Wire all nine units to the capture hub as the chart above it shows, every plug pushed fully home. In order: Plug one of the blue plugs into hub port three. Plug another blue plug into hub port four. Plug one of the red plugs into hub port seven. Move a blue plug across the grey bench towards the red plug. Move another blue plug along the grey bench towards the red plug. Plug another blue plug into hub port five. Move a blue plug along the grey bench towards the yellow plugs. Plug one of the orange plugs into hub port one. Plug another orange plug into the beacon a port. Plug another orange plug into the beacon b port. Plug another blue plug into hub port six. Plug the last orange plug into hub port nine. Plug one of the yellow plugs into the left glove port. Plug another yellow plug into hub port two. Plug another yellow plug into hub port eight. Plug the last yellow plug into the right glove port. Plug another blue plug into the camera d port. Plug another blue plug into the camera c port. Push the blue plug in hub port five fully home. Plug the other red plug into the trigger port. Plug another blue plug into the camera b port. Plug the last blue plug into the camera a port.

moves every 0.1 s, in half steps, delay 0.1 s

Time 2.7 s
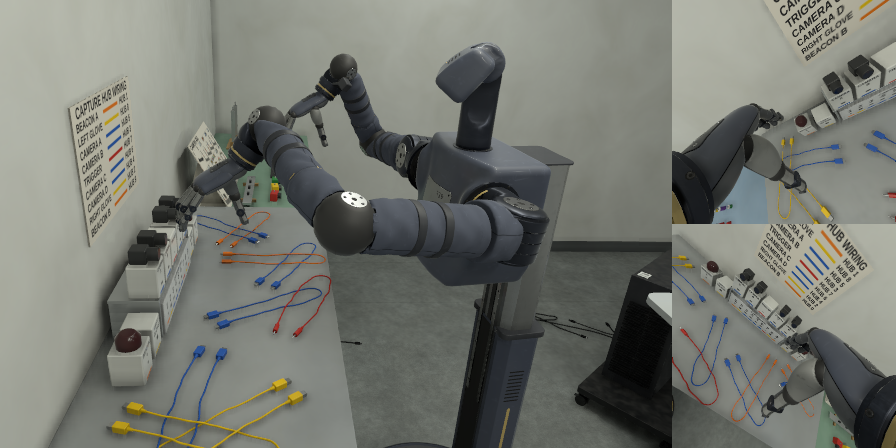C524 R482596600500600500403500478096t515488623i521606624m504606625r487607622l472604602e534606652 L444609493500600500597500523096t515512623i521394624m504394625r487393622l472396602e508581430

hold
E510498
E535495
E565490
E585487
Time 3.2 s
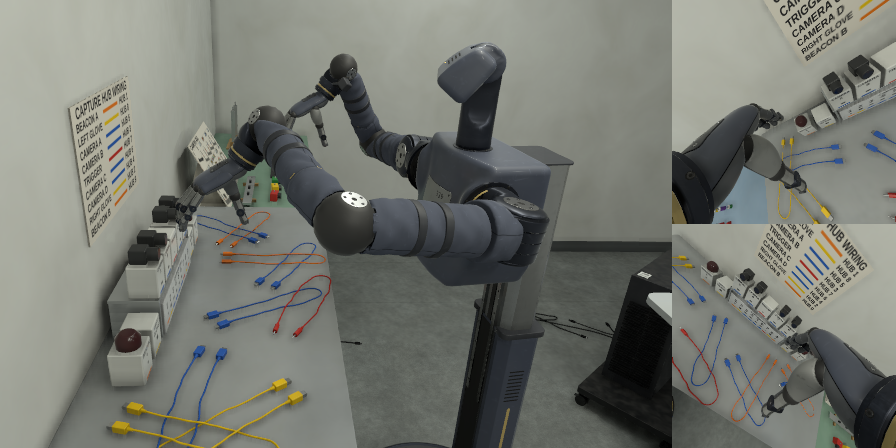C524 R482596600500600500403500478096t515488623i521606624m504606625r487607622l472604602e534606652 L444609493500600500597500523096t515512623i521394624m504394625r487393622l472396602e508581430

E585487
E564490
hold
hold
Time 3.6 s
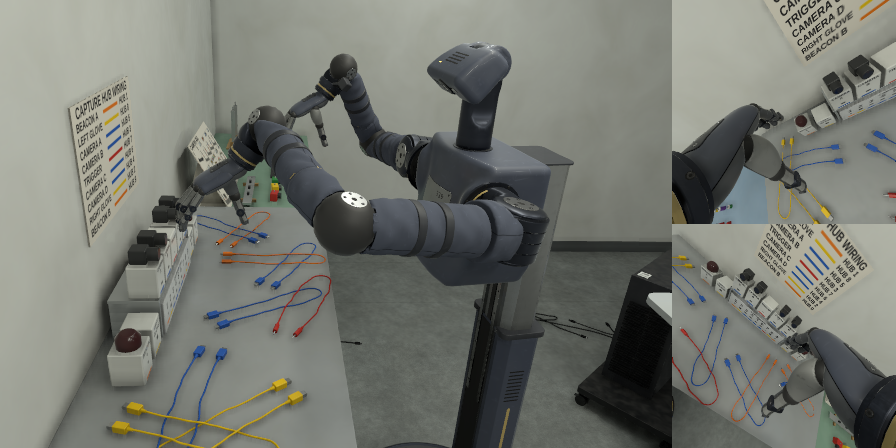C524 R482596600500600500403500478096t515488623i521606624m504606625r487607622l472604602e534606652 L444609493500600500597500523096t515512623i521394624m504394625r487393622l472396602e508581430

hold
hold
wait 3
R500496500 L500496500
R500486500e500486500 L500486500e500486500
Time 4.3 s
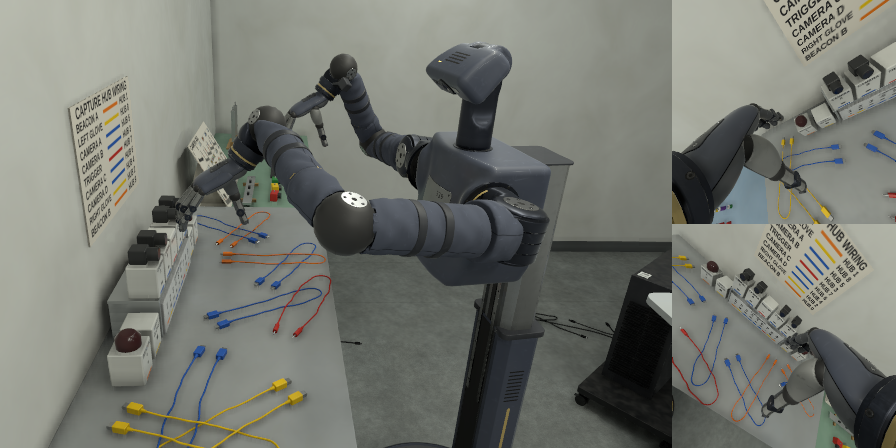C524 R482596600500600500403500478096t515488623i521606624m504606625r487607622l472604602e534606652 L444609493500600500597500523096t515512623i521394624m504394625r487393622l472396602e508581430

R500474500e500474500 L500474500e500474500
R502464498e500464500 L502462500e500464500
R502454498e500454502 L502454498e500458500
R500452500e500452502 L500452498e500456500
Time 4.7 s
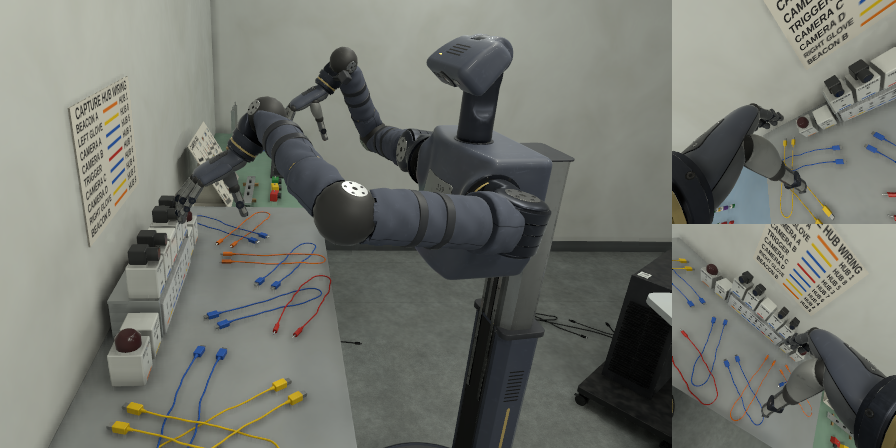C524 R482591600500600500403500478096t515488623i521606624m504606625r487607622l472604602e534601652 L444604493500600500597500523096t515512623i521394624m504394625r487393622l472396602e508575430

R500456500e500456500 L500456500e500458500
R500458500e500458500 L500460500e500458500
R500460500e500460500 L500462500e500460500
R500460498e500460500 L500460500e500462500
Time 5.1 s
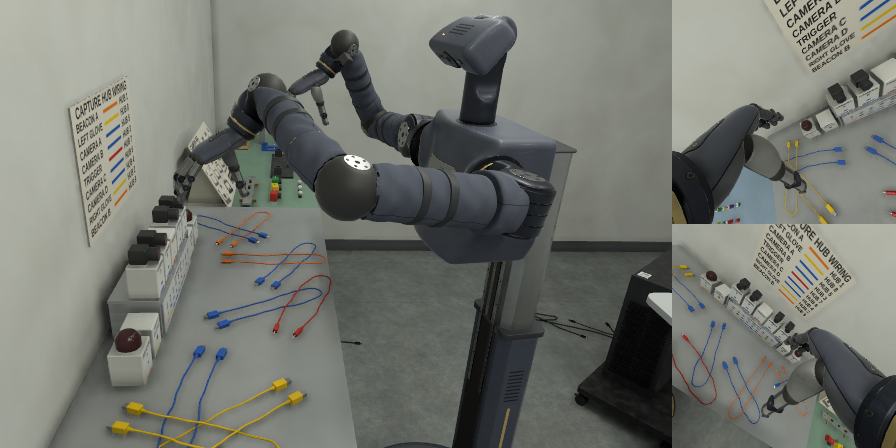C524 R482580600500600500403500478096t515488623i521606624m504606625r487607622l472604602e534590652 L444594493500600500597500523096t515512623i521394624m504394625r487393622l472396602e508566430

R500460498e500460500 L500458500e500460500
R502460500e500462500 L500460500e500460500
R502462500e500464500 L500462500e500462500
R500464500e500464500 L502464500e500462498
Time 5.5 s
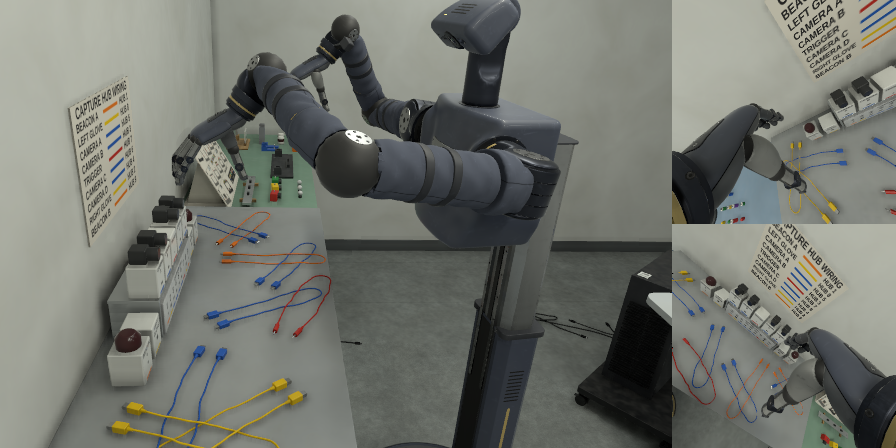C524 R482571600500600500403500478096t515488623i521606624m504606625r487607622l472604602e534581652 L444584493500600500597500523096t515512623i521394624m504394625r487393622l472396602e508557431

R500460500e500460500 L502460498e500460498
R500458500e500458500 L500458498e500460500
R500462498e500462500 L500462500e500462500
R500468498e498470498 L500468500e500464500
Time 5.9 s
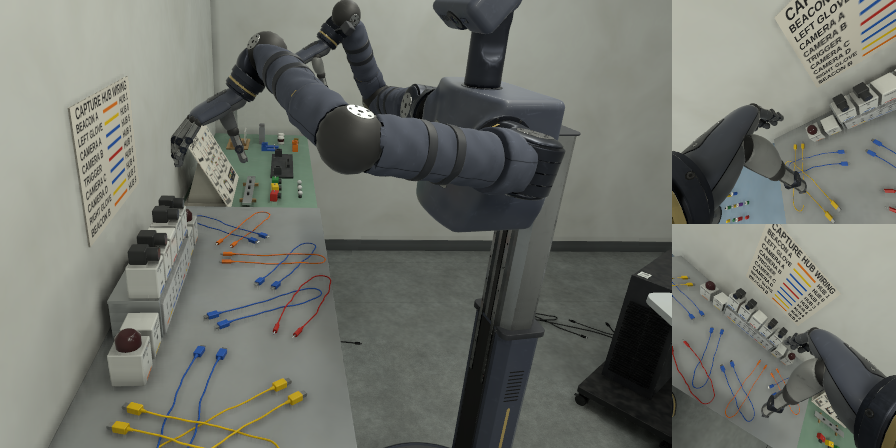C524 R482562600500600500403500478096t515488623i521606624m504606625r487607622l472604602e534573652 L444576493500600500597500523096t515512623i521394624m504394625r487393622l472396602e508548430

R500480500e498482498 L500480500e500474498
R500492500 L500492500
hold
hold
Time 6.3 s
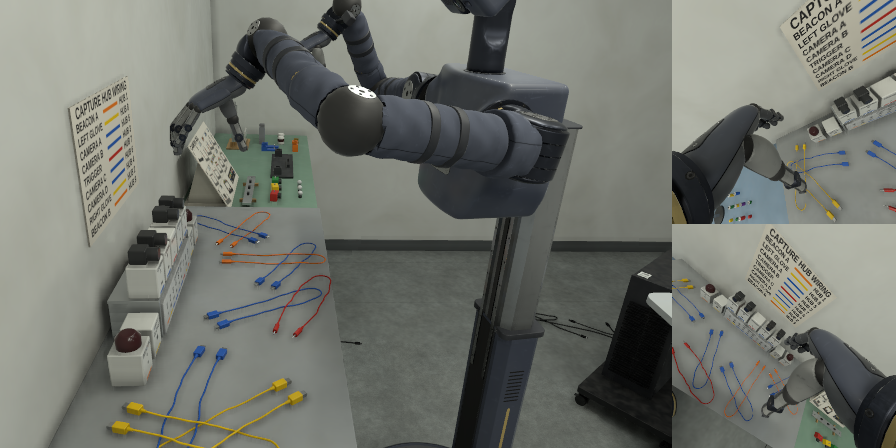C524 R482558600500600500403500477096t515488623i521606624m504606625r487607622l472604602e534568652 L444571493500600500597500522096t515512623i521394624m504394625r487393622l472396602e508542430

hold
hold
R479520495t500504501i500496501m500496500r500496500l500497502
R457544490497500497500t500511501i500488501m500488500r500488500l500491505
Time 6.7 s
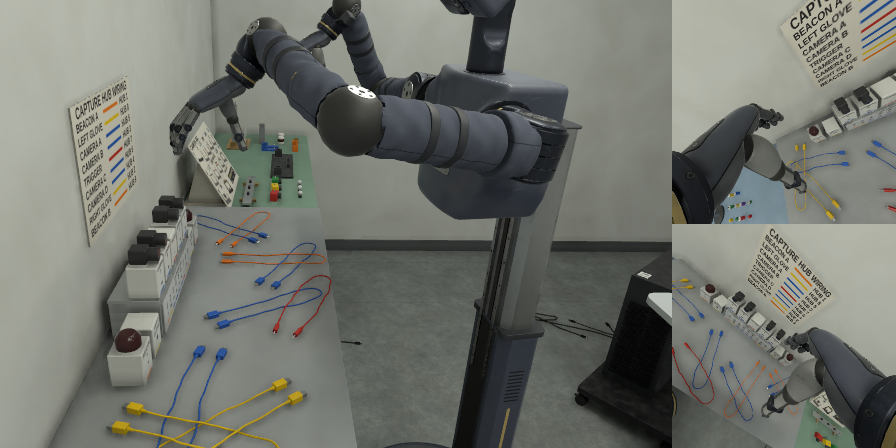C524 R481558600500600500403500478096t515488623i521606624m504606625r487607622l472604602e534568652 L444571493500600500597500523096t515512623i521394624m504394625r487393622l472396602e508542430

R455570490486504489500i500487501m500488500r500488500
R462588494475508482500t500513500i500488500m500488500r500488500l501491504
R484600498468512478500t500512500i500489500m500488500r500488500l501491503e518598475
R510604502466516480500t500513500i500489500m500488500r500488500l501490502e547606472
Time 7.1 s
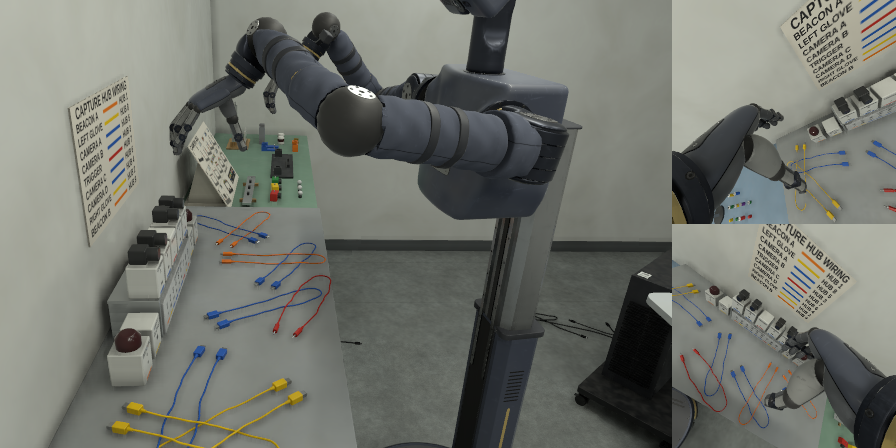C524 R472575597510599486402508481074t515502624i521590626m504592625r488592622l472594607e534577650 L444571493500600500597500523096t515512623i521394624m504394625r487393622l472396602e508542430

R530606505468518487500t500514500i500489500m500488500r500488500l500488501e570612462
R542604503471518492500t500512500i500489500m500488500r500488500l500487500e593602459
R549600503476518497500t500510500i500488500m500488500r500488500l500488500e608594448
R552598504481520502500t500508500i500494500m500495500r500495500l500495500
